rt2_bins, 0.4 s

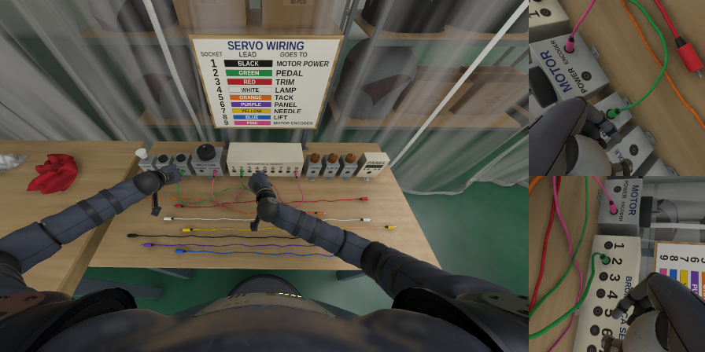R 525 -5 94, 65 -42 -63, 60 80 9, 11, tips 15 28 124, 15 66 126, 7 43 74, -10 41 66, -21 39 59. L 555 419 88, 49 69 -53, -53 72 45, 11, tips 15 -28 124, 15 -65 125, 7 -43 74, -10 -40 66, -22 -39 59. Base. Head 0 54. Camera 123 0 698, 58 0 -81, 0 -100 0

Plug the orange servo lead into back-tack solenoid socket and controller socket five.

0 107 83 127 132 133 72 224 128 128 128 128 128 128 128 128 128 128 128 128 128 128 128 116 157 129 103 110 175 224 128 128 128 128 128 128 128 128 128 128 128 128 128 128 128 128 128 128 128 128
